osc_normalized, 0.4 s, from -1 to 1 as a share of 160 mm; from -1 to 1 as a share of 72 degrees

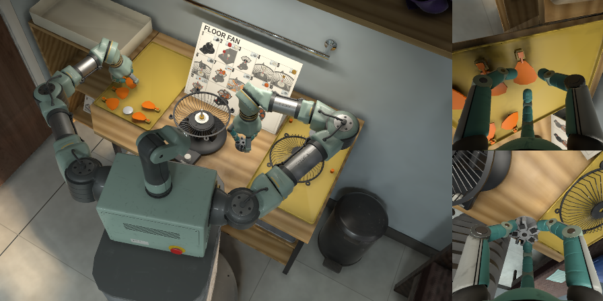R 386 -186 933, 0 -1 -100, -21 -98 1, 36, tips 0 -26 145, 22 13 145, -22 13 145. L 673 329 829, 35 -11 -93, 94 6 35, 41, tips 0 28 147, 25 -14 146, -24 -14 146. Base. Camera -461 -213 2167, 54 6 -84, 18 -98 5

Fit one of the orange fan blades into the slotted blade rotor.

[0.306, 0.590, 0.218, 0.001, -0.002, 0.007, 0.71, 0.000, 0.000, 0.000, 0.000, 0.000, 0.000, 0.000, 0.000, 0.000, -0.001, 0.002, 0.000, 0.000, 0.000, 0.000, 0.43, 0.000, 0.000, 0.000, 0.000, 0.000, 0.000, 0.000, 0.000, 0.000, 0.000, 0.000, 0.000]
